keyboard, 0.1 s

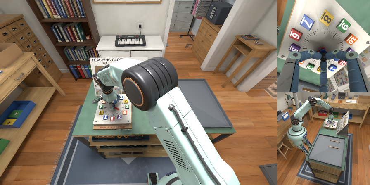R -173 613 408, 1 100 3, -11 -3 99, 12, tips 0 -15 132, 13 6 132, -12 6 132. Base. Head 0 50. Camera 702, 0 77 64, 100 0 0

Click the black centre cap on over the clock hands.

> d1 x12
